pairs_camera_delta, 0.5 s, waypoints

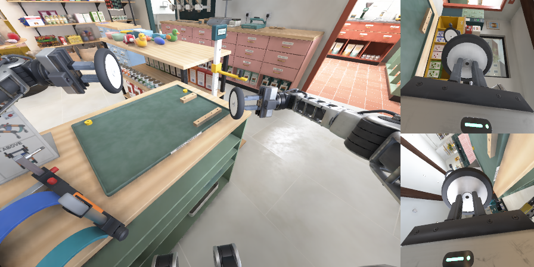R 155 -114 518, -99 7 -8, 3 88 48, 23. L -281 -177 396, 99 -6 11, 5 -60 -80, 22. Base. Head -7 43. Camera 405, 0 -73 -69

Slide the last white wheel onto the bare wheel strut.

R: position x=+0 y=+0 z=+0 rotation rx=+0.0 ry=-0.1 rz=+0.1 grip=-23 | L: position x=+0 y=+0 z=+0 rotation rx=-0.1 ry=+0.0 rz=+0.0 grip=-22 | base forward=+0 left=+0 turn_left=+1.5
